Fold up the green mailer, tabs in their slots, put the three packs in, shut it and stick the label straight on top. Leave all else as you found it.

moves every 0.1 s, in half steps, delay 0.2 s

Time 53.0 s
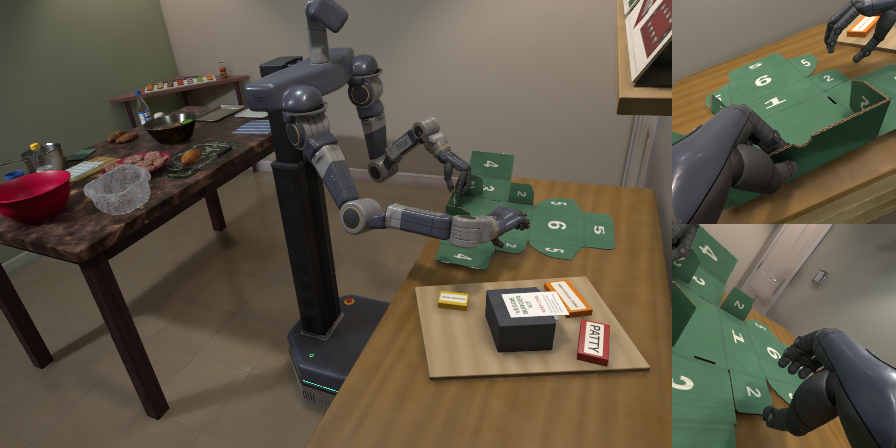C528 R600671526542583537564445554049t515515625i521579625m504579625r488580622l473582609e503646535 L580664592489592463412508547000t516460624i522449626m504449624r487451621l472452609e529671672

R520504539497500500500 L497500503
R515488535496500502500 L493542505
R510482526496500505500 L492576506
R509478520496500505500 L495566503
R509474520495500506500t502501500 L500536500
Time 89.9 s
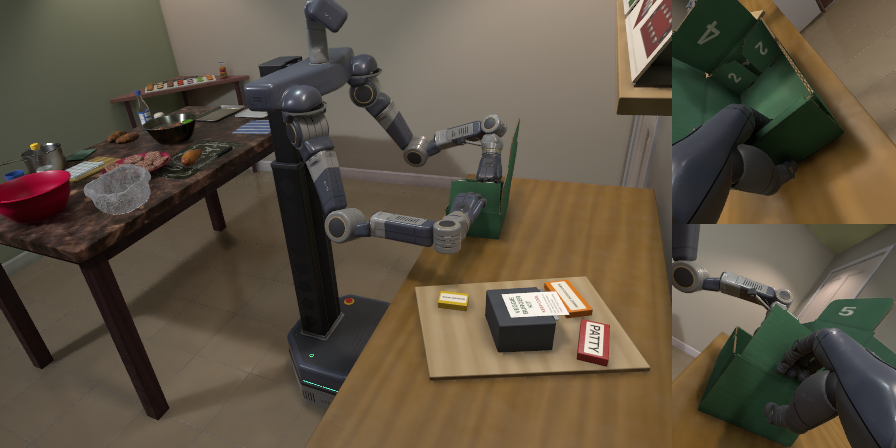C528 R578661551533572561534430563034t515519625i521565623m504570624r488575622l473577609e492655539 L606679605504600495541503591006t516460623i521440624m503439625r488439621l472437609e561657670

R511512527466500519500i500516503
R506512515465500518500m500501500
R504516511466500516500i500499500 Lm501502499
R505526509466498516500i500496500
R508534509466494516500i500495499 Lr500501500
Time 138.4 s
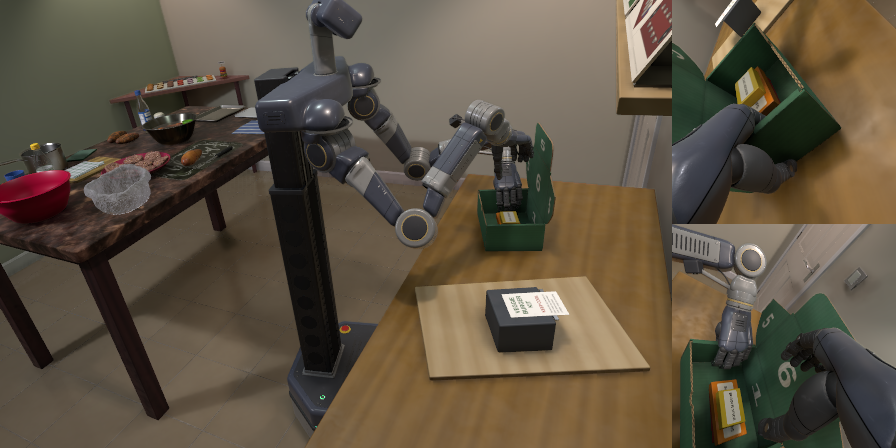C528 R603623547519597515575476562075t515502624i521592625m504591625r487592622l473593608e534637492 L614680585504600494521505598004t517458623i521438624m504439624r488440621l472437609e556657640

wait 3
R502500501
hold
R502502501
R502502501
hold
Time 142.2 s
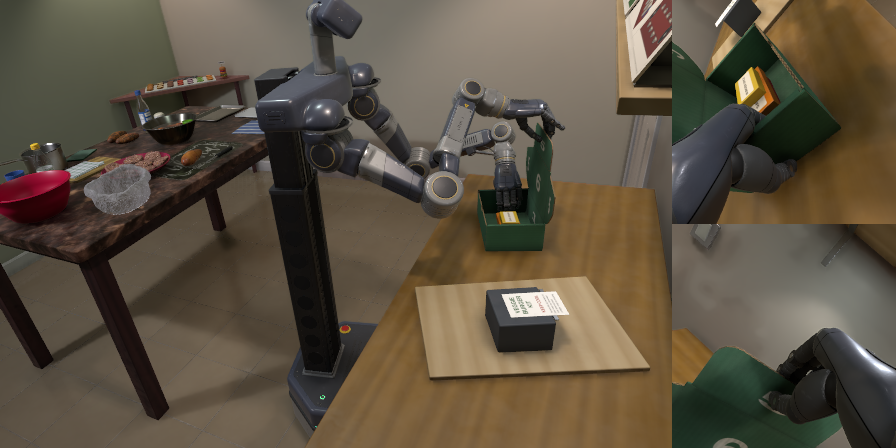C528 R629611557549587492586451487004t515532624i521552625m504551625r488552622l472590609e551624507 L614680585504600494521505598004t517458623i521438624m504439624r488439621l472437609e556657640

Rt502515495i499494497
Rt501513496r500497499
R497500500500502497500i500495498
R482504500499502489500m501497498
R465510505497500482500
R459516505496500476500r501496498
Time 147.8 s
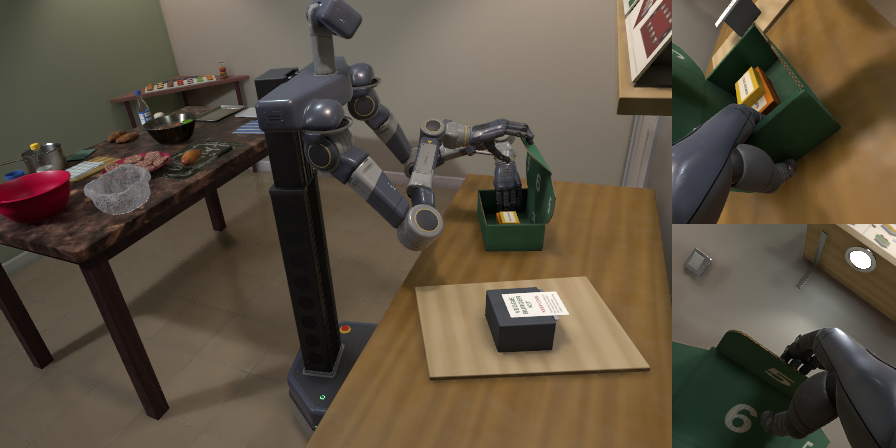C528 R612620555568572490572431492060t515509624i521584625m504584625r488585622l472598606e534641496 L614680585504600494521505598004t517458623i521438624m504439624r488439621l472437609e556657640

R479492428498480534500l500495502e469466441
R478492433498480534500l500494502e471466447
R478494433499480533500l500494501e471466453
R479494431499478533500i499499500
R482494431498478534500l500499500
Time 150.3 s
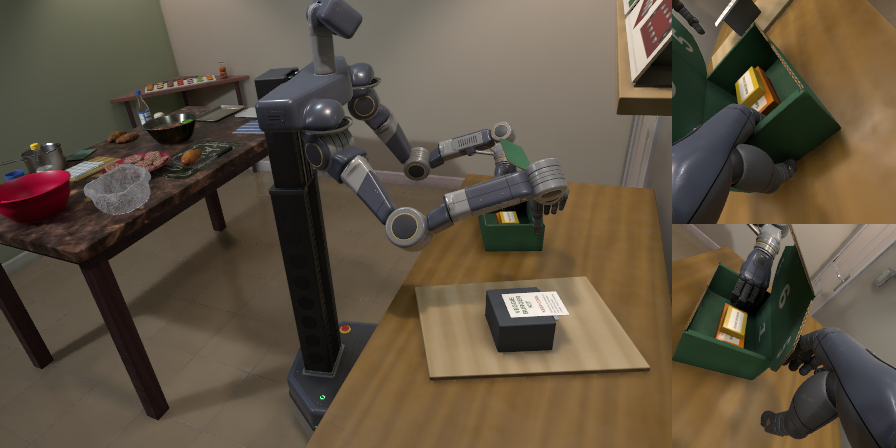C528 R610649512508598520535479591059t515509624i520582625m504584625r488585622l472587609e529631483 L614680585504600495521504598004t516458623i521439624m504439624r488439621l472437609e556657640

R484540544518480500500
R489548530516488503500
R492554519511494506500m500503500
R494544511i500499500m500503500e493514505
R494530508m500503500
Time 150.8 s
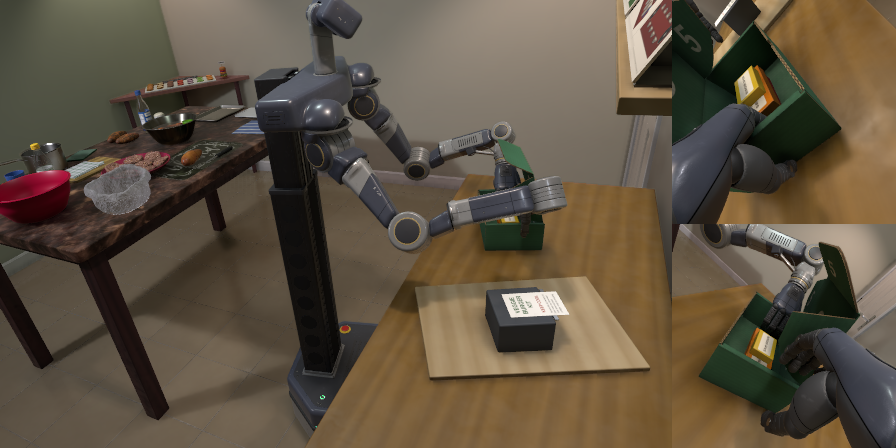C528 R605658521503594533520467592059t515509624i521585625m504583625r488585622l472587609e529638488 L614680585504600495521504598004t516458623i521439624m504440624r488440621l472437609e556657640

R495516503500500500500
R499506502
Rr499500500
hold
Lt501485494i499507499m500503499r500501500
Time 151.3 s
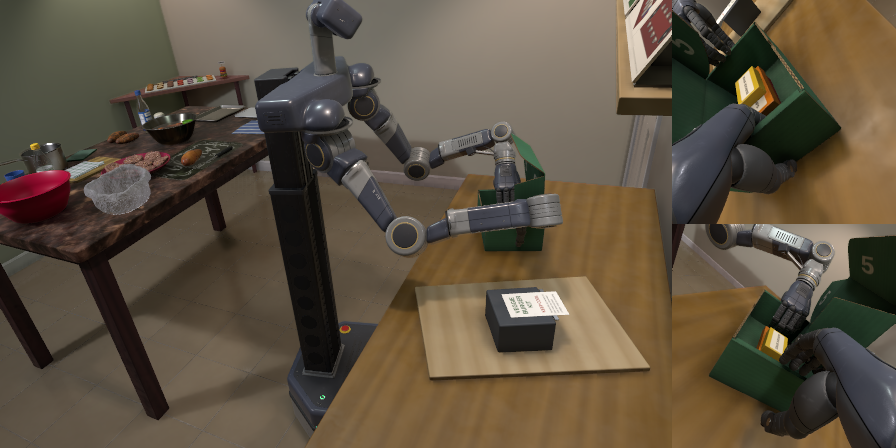C528 R604663522503594535520465592061t515509624i521585625m504585625r487585622l472587609e528639488 L614680585504600495521504598004t516458623i521439624m504440624r488440621l472437609e556657640

R502506501 L497520503t500495499i500502500m500501500
R502510501m501500500 Lt500501500i500499500m500499500r500499500l500499500
R499512502r501500500 Lt500502500i500497500m500498500r500498500l500497500
R499514502497502503500 L497518503t500503500i500496501m500497500r500496500l500496500
R499516502m500498501r501500500 L497516503t500504500i500494501m500495500r500495500l500495500
R497516500496502502500i499498501 L496508505502500501500t499520500i500482502m500487501r500489500l500489500
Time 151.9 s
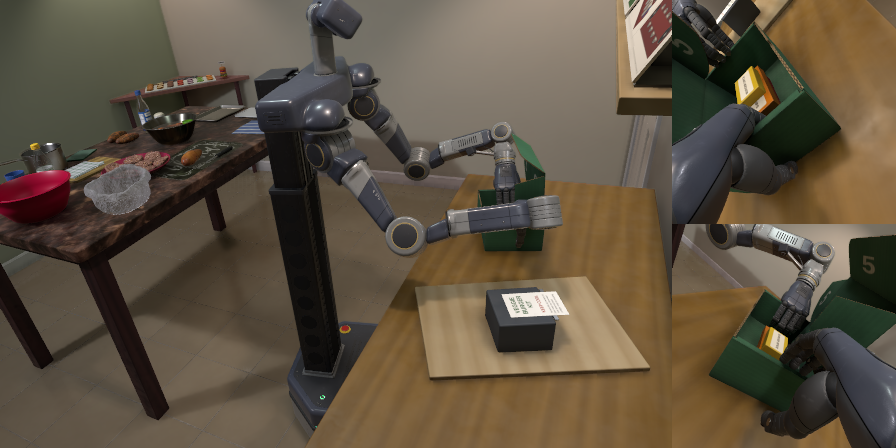C528 R604664522503594535520465591062t515509624i521586625m505587625r488585622l472587609e528640489 L614680585504600495521504598007t516461624i521439623m504438624r488437621l472434609e556657640

Ri499497501m500497501 L488472511497496503500t499533500i500468502m500478501r500485501l499483500
R498514499m500496500r500499500 L479430516492492506500t499537498i501463500m500477500r500486501l500483500
Ri500496500m499495500 L476404519489490507500t500518499i500483499m500486500r500488500
Rr499498501 L477404522488488508500t500502500i500502500m500497500
Ri500495499m499494499 L487426528490484512500i500512502m500502501
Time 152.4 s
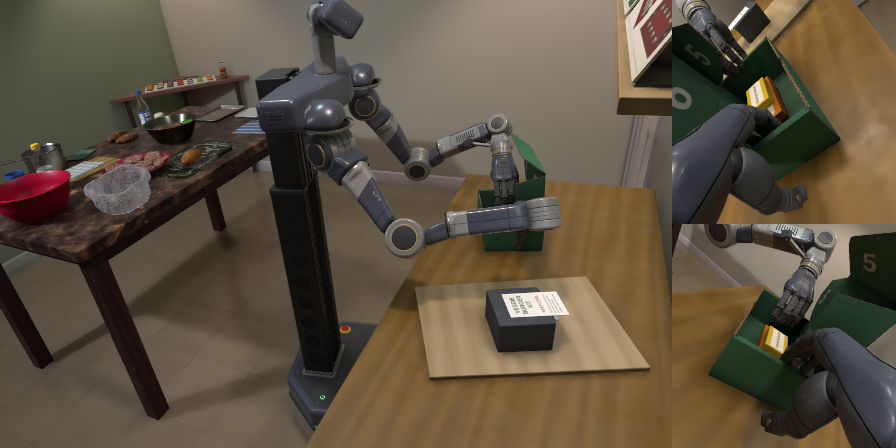C528 R604665522504593535521465591062t515509624i521586626m505587626r488586621l472587609e527641489 L610668588501600490516510598073t515497623i521403624m504413624r488419622l472414609e557657641

Ri500495500r500498501 L498452537489480517500t500495501i500510501e508490522
Rm500494499r500497500 L507470545489478520500e504490539
L511480553489474522500m500501500e500492547
Rm500494500r500497500 L512482554488474524500e497494542
L512482554488472524500e495492540
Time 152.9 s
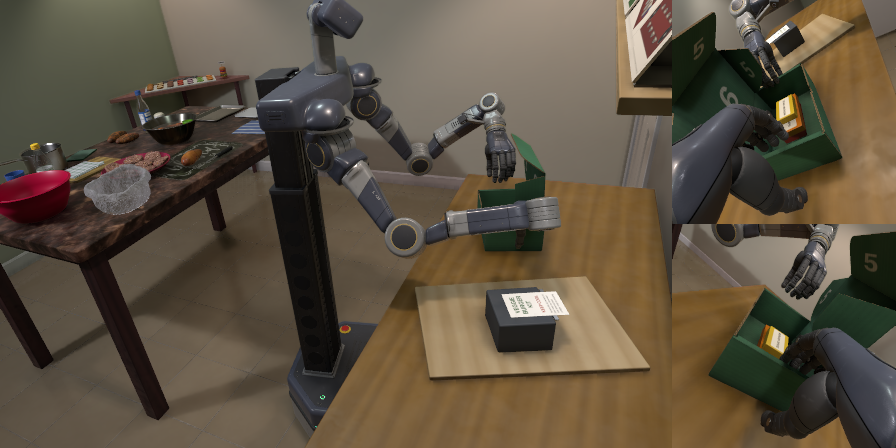C528 R604665523504593535520465591061t515509624i521585626m504585625r488586621l472587609e527641489 L610655599489597479494521598061t515491624i521416625m504415625r488416621l472413609e558655649

Ri500496500r500497500 L514484553489472522500e495494535
Rm500494500 L512484551488474521500e493494533
L516484547487474523500e495492532
Rr499497501 L518484541488472524500e498492524
L521486535489472522500
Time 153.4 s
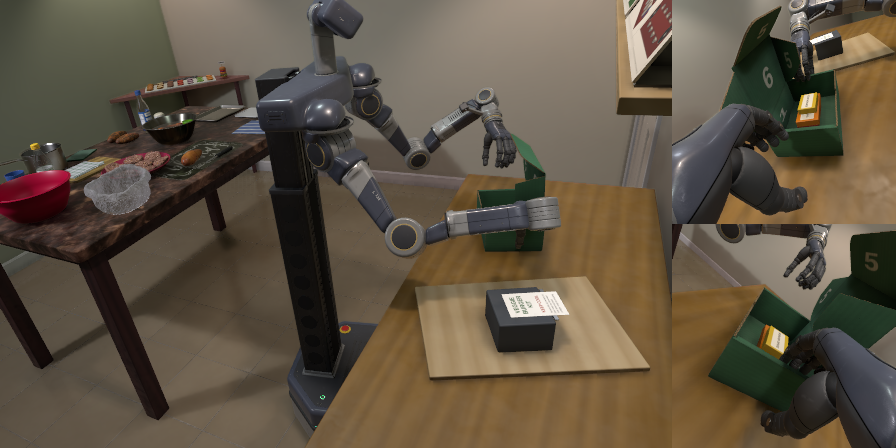C528 R604665523503594535521465591059t515509624i521583626m504584625r488585621l472587609e527641489 L613650613476590463465528589060t515491624i521416625m504416625r488416621l472413609e556653659

Ri500498499 L525484526488474521500
R497504497i500501500 L540482517487476515500
R497506497i500503500m500498500 L555480506485478509500
R498506499r500499499 L570480487484478507500
R498506499m500500499 L582480472482476506500
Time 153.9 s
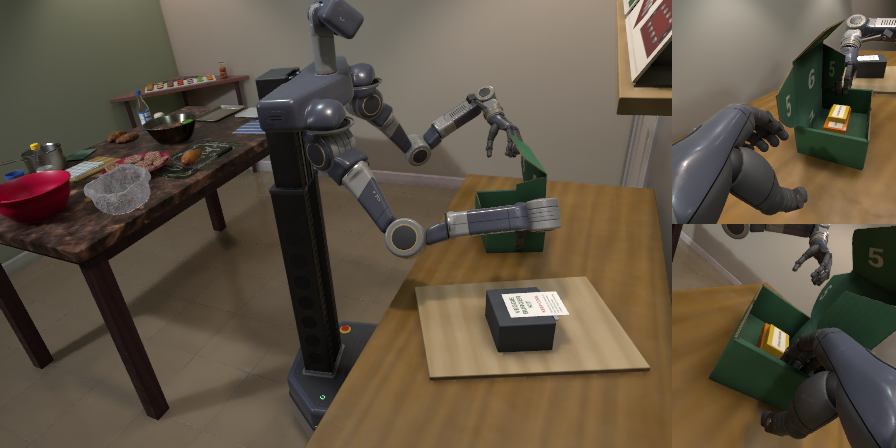C528 R604666522503594534521466592058t515509624i521582625m504582625r487584622l472587609e527641489 L624645618472579446440530575060t515491624i521416625m504416625r488416621l472413609e558651660

R498508499 L587480463482476506500
Rm500501500r501499500 L585482459483478504500
R498506499r501499500 L576482454483478504500
R498506499 L563484448483478504500
Rm500501500r500499500 L528488435490486502500
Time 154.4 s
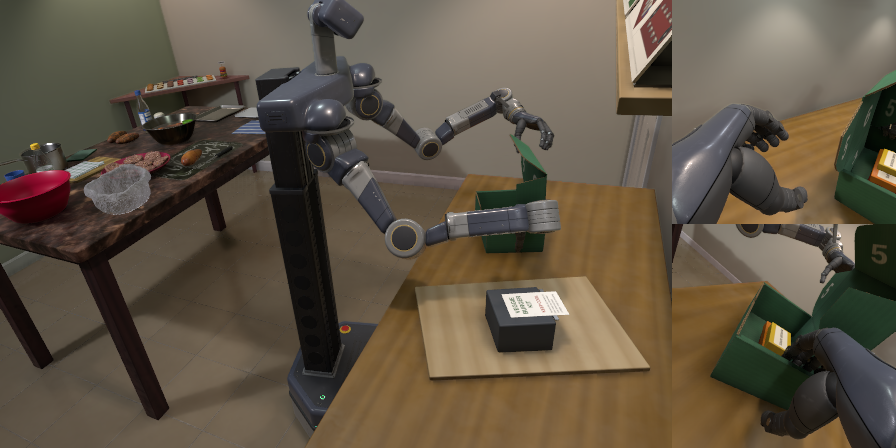C528 R604668522503594534521466592059t515509624i521584625m504583625r488584621l472588609e527641489 L647639608480567429425536555060t515491624i521416625m504416625r488415621l472413609e567644655

L494490425e493514476
Rr499500500l500498501 L472494433
Rm500501500 L463498454
L456502482500500497500
L448502504498500496500
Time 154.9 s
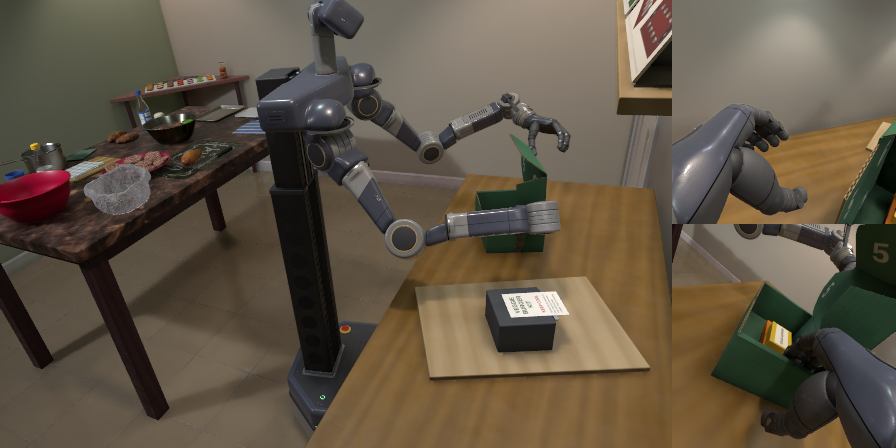C528 R604668522503594534521466592059t515509624i521584625m504584625r488585621l472588609e526641489 L646637592484564425421537549060t515491624i521416625m504416625r488415621l472413609e565648649

L442506507
L445506501500500497500
R498502499 L464504499t500501500
hold
hold
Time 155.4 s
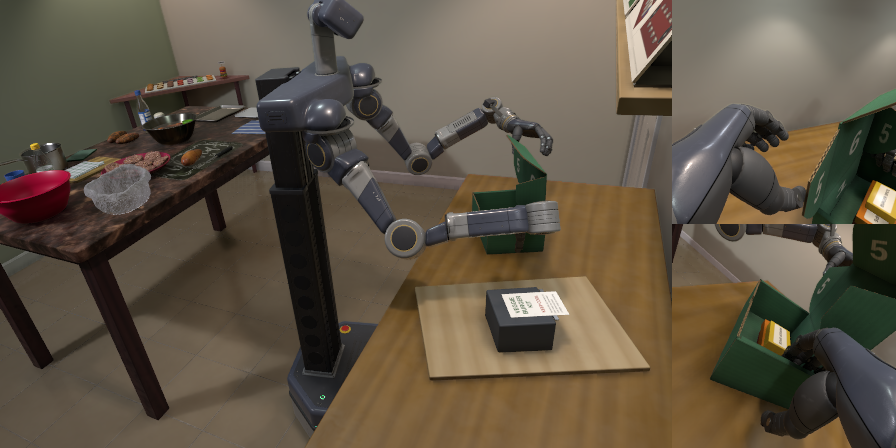C528 R604668522503594534521466592060t515510624i521584625m504584625r487584621l472588609e527641489 L634638592486564424422540548059t515490624i521416625m504416625r488415621l472413609e556657649

L498500499t500502500
Rr500501500l500497500
hold
R497490500500496500500l500496500 Lt500502500
R500474500500490500500
R502464494500488500500l501496501
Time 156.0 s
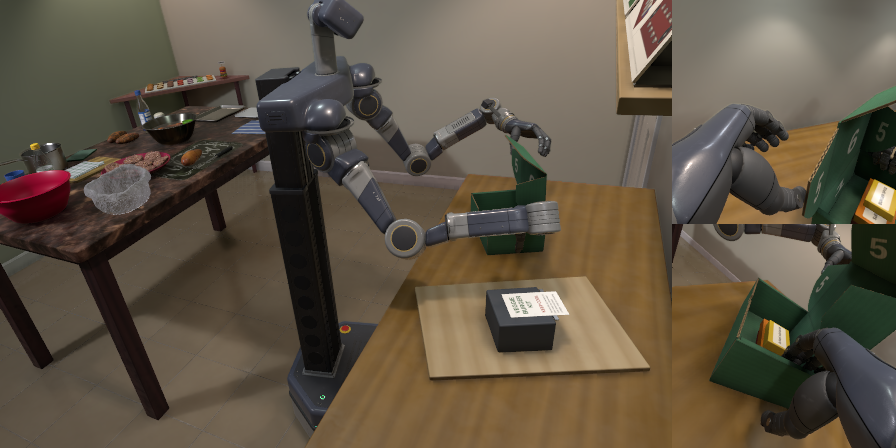C528 R604667522502594534519466592059t515510624i521584625m504584625r487584621l472586609e527641489 L634639592486564424422540548060t515491624i521416625m504416625r488415621l472413609e556657649

R504470485500488500500l500500501
R502482481500490500500l500502500
R501494483500492500500 Lt500499500
R500506490
R500514497l500501500
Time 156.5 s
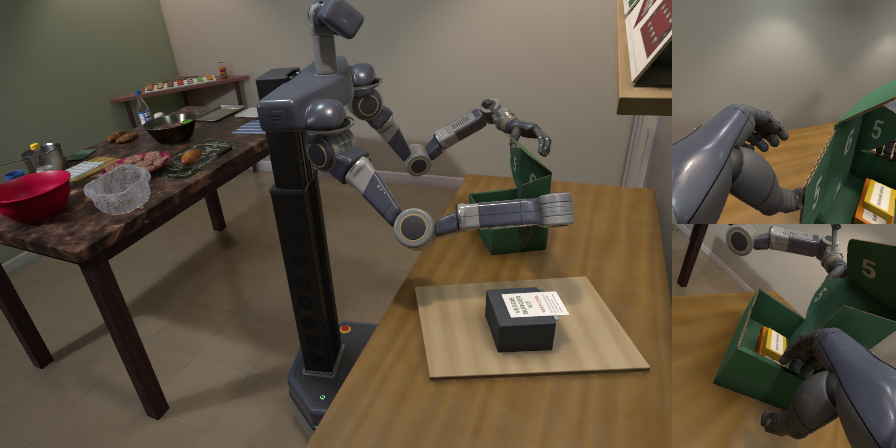C528 R605662518499594534510466594060t515510624i521584625m504584625r487586621l473586609e533634488 L634639592486564424422540548061t515491624i521416625m504416625r488415621l472413609e556657649

R497516500m500500501
hold
Lt501500500
Rm500497501
hold
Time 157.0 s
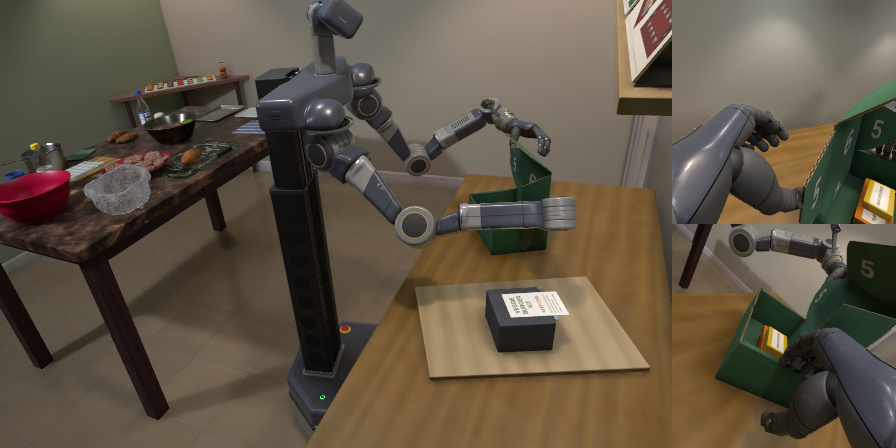C528 R605663518500593536510465593061t515510624i521584625m504587625r487586621l473587609e533634489 L634639592486564424422540548060t515491624i521416625m504416625r488415621l472413609e556657649

R498506506t500509500i500492500m500491501r500491500l500492500
R496496507t500512500i500488500m500488501r500488500l500488500
R496494515496498502500t500511500i500489500m500488500r500488500l500489500
R497498526496494502500t500503500i500495500m500489500r500495500l500497500
R497508532497492500500t500502500i500498500m500494499r500497500l500498500
R498522527498492499500t500500499i500498500m500501500
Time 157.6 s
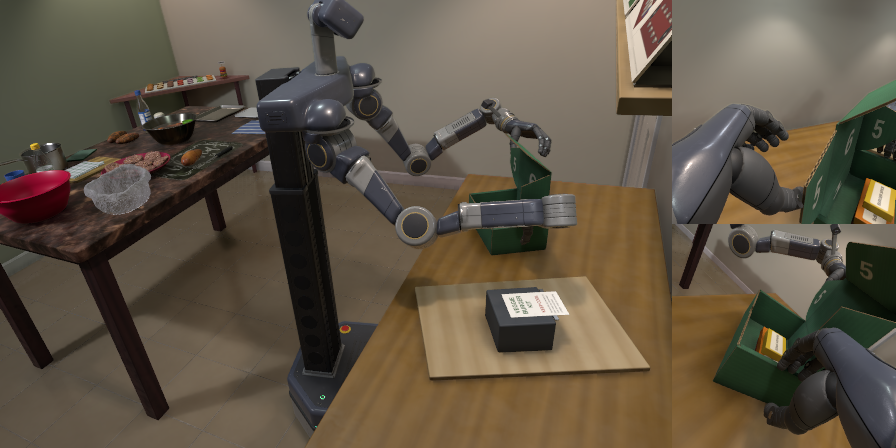C528 R606661521499594535508466594038t515521624i521572625m504574625r487573622l473575610e534634489 L634639592486564424422540548060t515491624i521416625m504416625r488415621l472413609e556657649

R498538519498494499500t500507499i500495499m500502501
R497554516t501512498i500493499m500503503e501508508
R497568513t500507499i500495499m500505505r500495500l500495500
R496580507m500505507l500494500
R498586506t499493502i500503501m500504509r500501500l500501500
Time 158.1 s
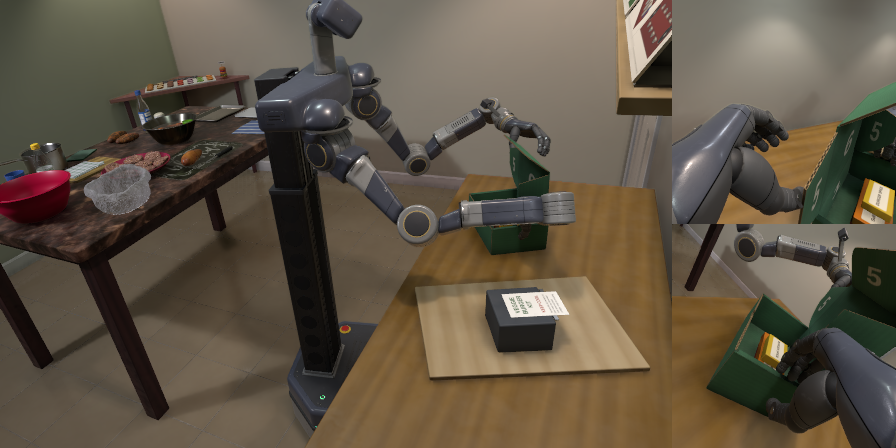C528 R606663525502593537503463593022t516530623i521568625m504566615r487571622l473573609e535634491 L633638592486564424422540548060t515490624i521416625m504416625r488415621l472413609e556656649

R496588505i500505501m500504513 Lt500501500
R496584502i500504501m499506518r501504500
R495576496i500501500m499509524
R505504494502500501500t500498500m499508528r500503500 L505504494
R505500494502500501500m499508531
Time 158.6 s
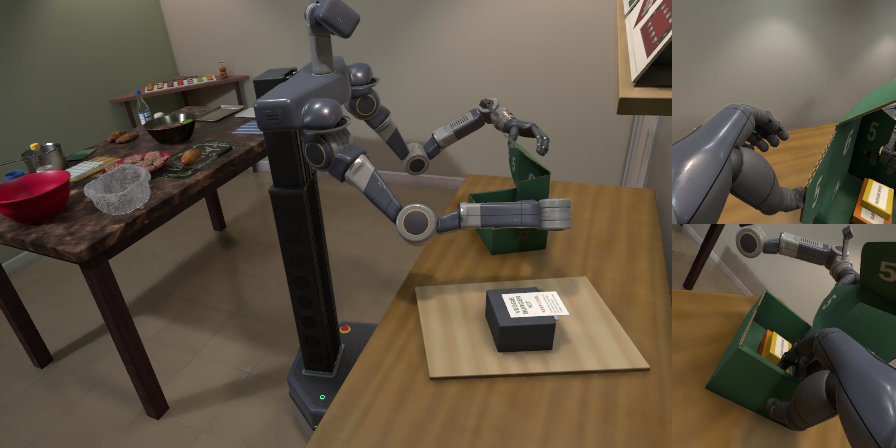C528 R606667528503593537501463593029t515523625i521572626m505564599r488572622l473574609e535636493 L633638593486564424422540548060t515491624i521416625m504416625r488415621l472413609e556657649

R505516497m499509525
L501498498
Rm499509511
R499544507m499510510
R498542506m499513510
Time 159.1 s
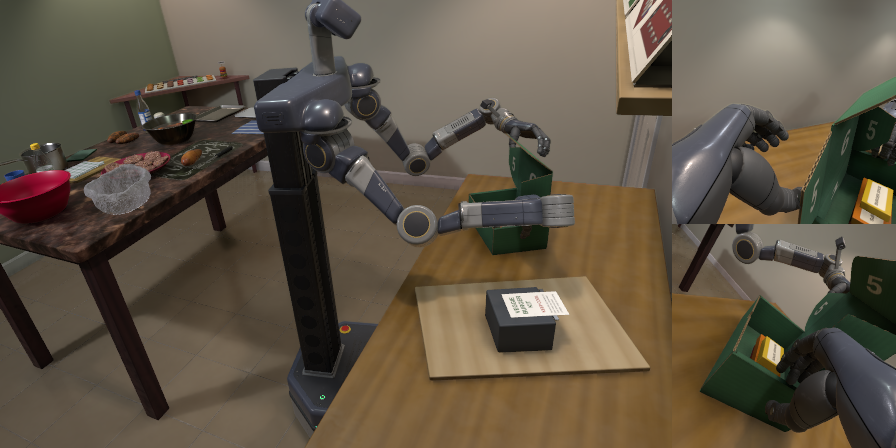C528 R607662526505591540500460592030t515522625i521571626m504561620r488573621l473574609e535635492 L633638592486564424422540548060t515491624i521416625m504416625r488415621l472413609e556657649

Rm499514510
R498538506m499516510
Rm499517510r500501500
R499534507m499518510
Rm499519510
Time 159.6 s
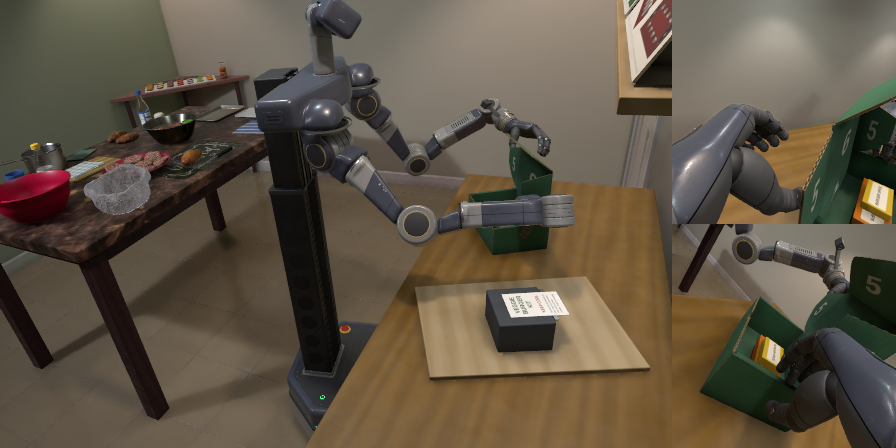C528 R607662525505592540501460592030t515522625i521571626m504562620r488573621l473574609e535635492 L633639592486564424422540548060t515491624i521416625m504416625r488415621l472413609e556657649

R498532509m499520510r499500500
R497530510m499521509
R497528510m499522509
Rm500498499
Rm500490497
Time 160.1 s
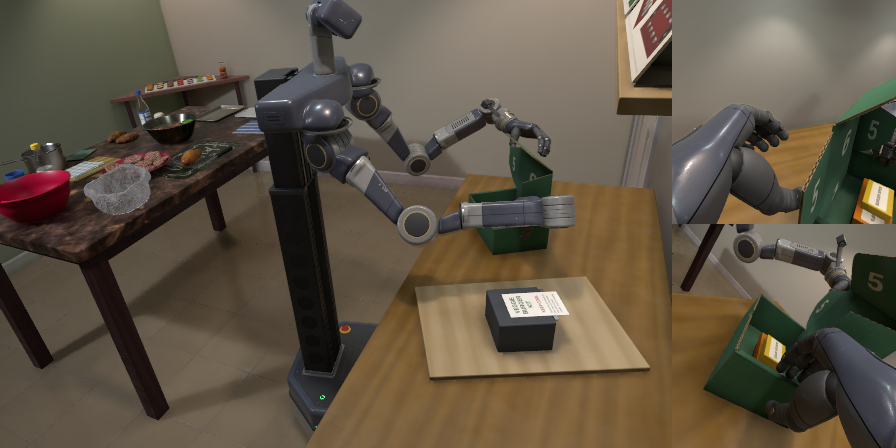C528 R607666526502592539502461592040t515522625i521571626m504582630r487573621l473574609e535636492 L634639592486564424422540548060t515491624i521416625m504416625r488415621l472413609e556657649

Rm501489496
R494496501502502501500m500494497
R489494507508508509500r501499500
R483492512515512513500m500499499
R480498515522512505500
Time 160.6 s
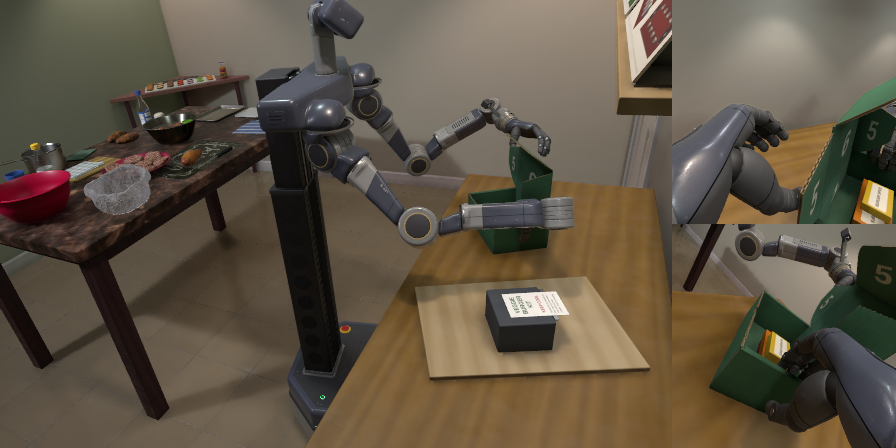C528 R607665526501592539503461592036t515521625i521571626m504573626r487573622l473574609e534637492 L634639592486564424422540548060t515491624i521416625m504416625r488415621l472413609e555657649

R482508516521510499500
R487520513514506499500
R495522506
R497514503
hold
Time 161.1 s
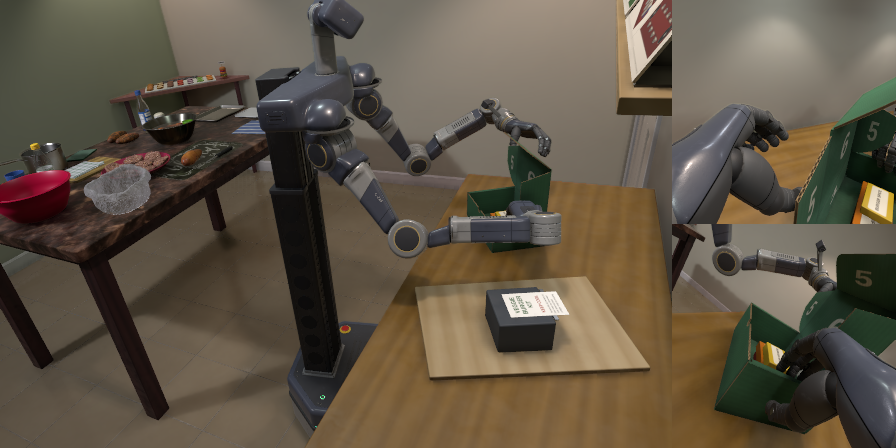C528 R603667530502585553513447584035t515521625i521571626m504572625r488572622l473575609e528644494 L634639592486564424422540548060t515491624i521416625m504416625r488415621l472413609e555657649

hold
Rr500501500l499498500
R498500499496498502500t500506500i500494500m500495500r500495500l499500500e505488494
R502500501486494501500
R502498504476492501500t500506500i500494500m500495500
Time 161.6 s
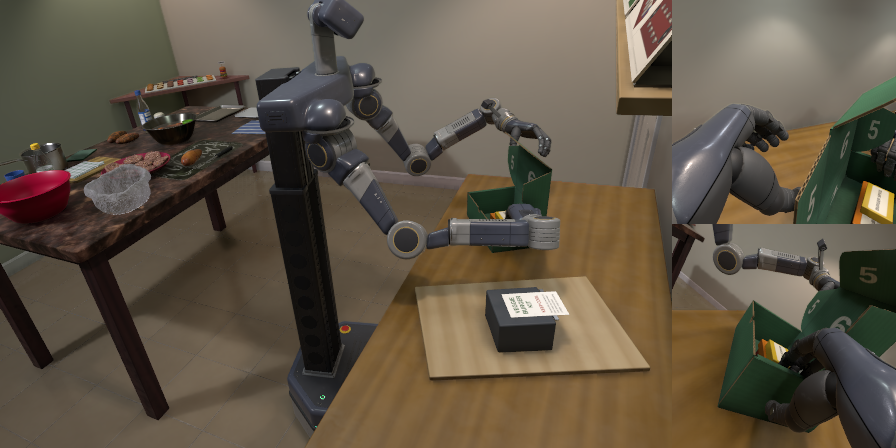C528 R603668530501586552512448585033t515522625i521570626m504571625r488571622l472576609e528644493 L634639592486564424422540548060t515491624i521416625m504416625r488415621l472413609e555657649

R502496507472490500500t500506500i500494500m500495500r500495500
R501496506472490500500t500505500i500494500m500495500r500495500 L499500504500498500500
R501496506472490500500t500505500i500494500m500495500r499500500l500501500 L499498514500490503500
R501498506476490501500t500505500i500494500m500495500r500501500 L501496524499482504500
R501498506482492500500t500505500i500497500m500495500 L503496528499480504500
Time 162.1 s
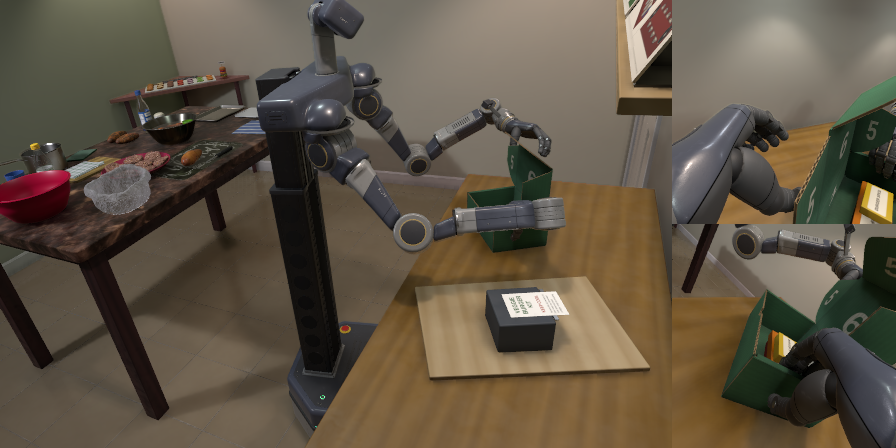C528 R604668530498595532505468595016t515531625i521561626m504563625r488565622l472576609e533638492 L634639592487564424421539547060t515491624i521416625m504416625r488415621l472413609e555657649

R499498504487494500500t500505500i500499500m500501500 L504496527500480503500
R499498504490494500500t500505500i500500499 L504496527500480503500
R498498506492496501500 L504498521500482503500
R492500506494500501500t501511496i500490497m500495499r500498499 L507498511500494503500
R486500507498506499500t503525488i499481493m500490497r500496499l500499500 L510498500500506500500
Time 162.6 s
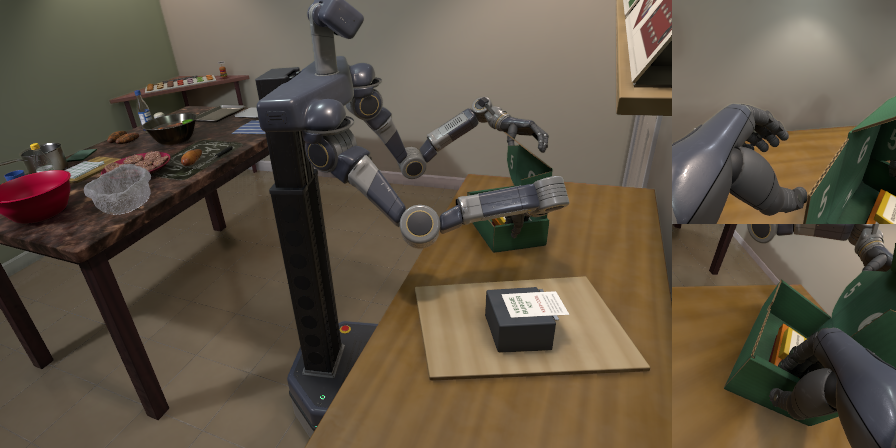C528 R604668531496598517499483598009t515537625i521560626m504563625r488566622l472576609e536635493 L636638600500563423412536530060t515491624i521416625m504416625r488415621l472413609e550660649

R478500508500514500500t506537477i498473488m501486494r500494498l500498500 L515498491500514500500
R473498511500520500500t506538477l500497500 L520500485500520500500
R467498515500524500500t506533482i498477490m501489495e455532489 L524500481500524500500
R468498517500526500500t504526487i498481492m500491496r500498500l500498500 L525498479500524500500
R470498517500522500500t505527487 L521498481500522500500
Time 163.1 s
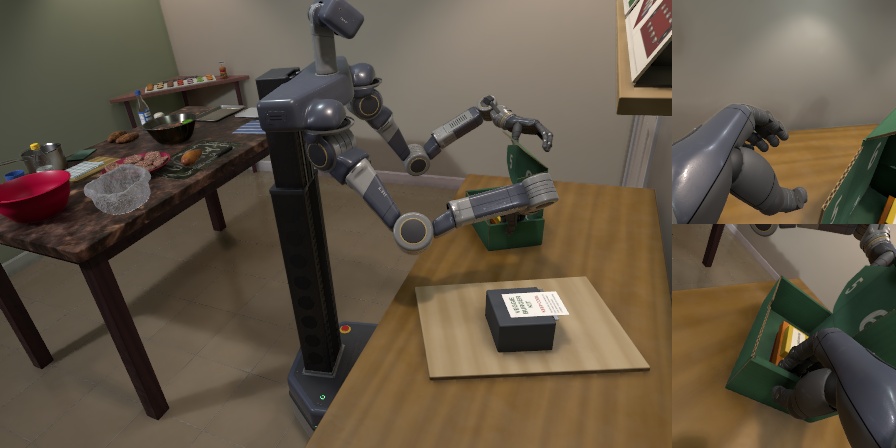C528 R600668533498599517511483598003t514540623i522557626m505560625r488563621l473573609e527642490 L640638598490563423416536540060t515491624i521416625m504416625r488415621l472413609e559654650

R477498515500518500500t505527487 L517498483500518500500
R484498510500514500500r500496499l499499500 L512498489500512500500
R489498507500508500500t506528486 L505498494501508498500
R493498502t506532483i498479490m500489495r501495498l499499500
Rt507535480i497477489m500488495r501494498l500498500
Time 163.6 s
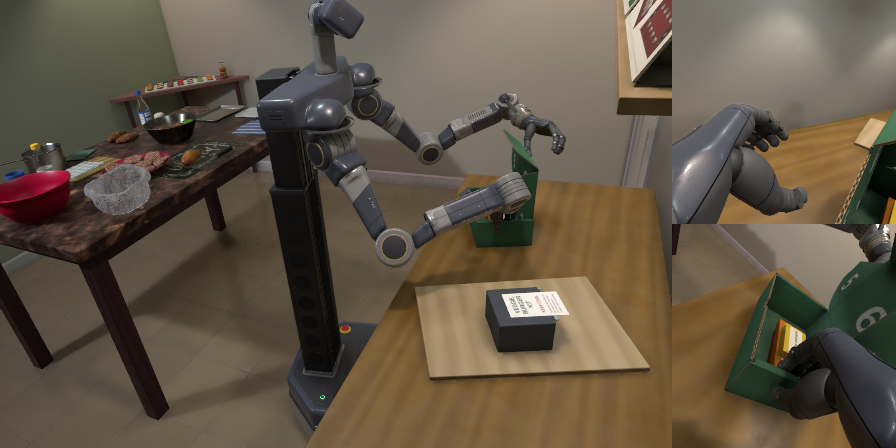C528 R594668537501599517528483595004t514539624i522557626m504560625r487564621l472571609e519648491 L645638594477563426424535554060t515491624i521416625m504416625r488415621l472413609e567646649

Rt508537478i499476488m500487494
Rl500498500
Rl500498500
hold
R497498500500502500500
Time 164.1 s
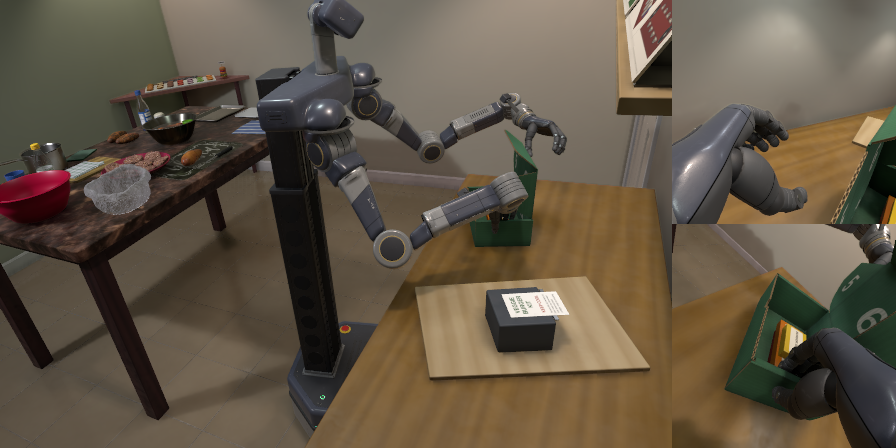C528 R594668537501599517528483595004t514540624i520557626m503560625r488563621l472568610e519648491 L645638594477564427424535555060t515491624i521416625m504416625r488415621l472413609e567646649

R496496499
Ri499475488l499498500
R497498500
hold
hold
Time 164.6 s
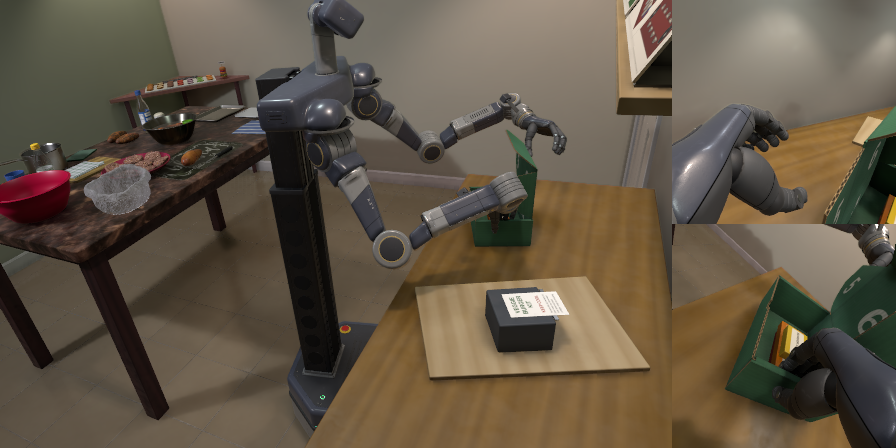C528 R593667537501598517528483594004t514540624i521557626m503560625r488563621l472567610e518649491 L645638594477564426424535555060t515491624i521416625m504416625r488415621l472413609e567646649

R497504500t508537478l500498500 L492498506500496500500
R499510502 L482498516498492499500
R499514502 L475498521498490499500
R499520502 L475500521500492500500
R499520502 L470500517501494498500
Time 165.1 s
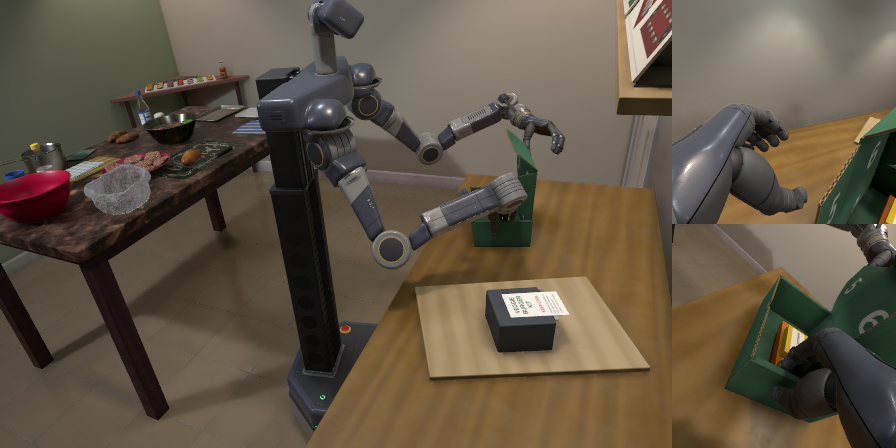C528 R593668537502598517528483594003t515540624i522557626m503560625r488562621l472566610e518649491 L643638596480563425422536551060t515491624i521416625m504416625r488415621l472413609e563650650

R499520502t506537478i497477489r500496499l500496499 L464502512500498497500
L459504505500500497500
L458504501500500497500t500501500
L456504497500502497500
L457506496t500503500
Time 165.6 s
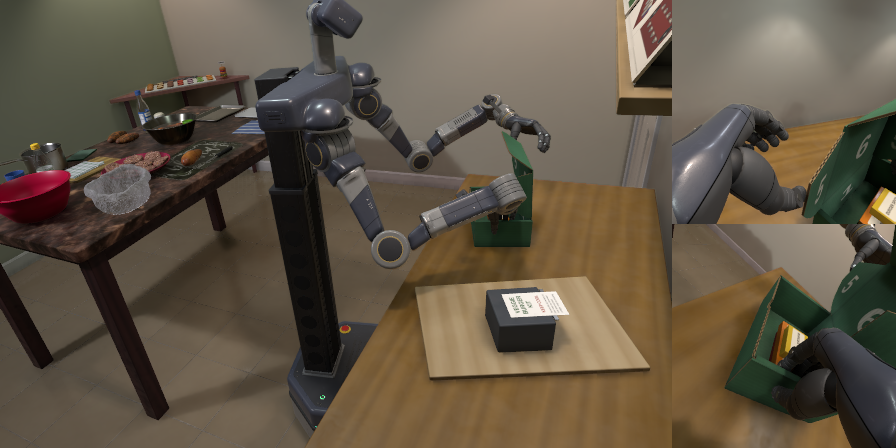C528 R593668537502598518528482594003t514540623i522557626m503559625r488562621l472565609e518649491 L634638599485564425421538548058t515489624i521416625m504416625r488415621l472413609e555656650

L470504496
L487502497500500500500t501505500
hold
Lt502505500
Lt502505500
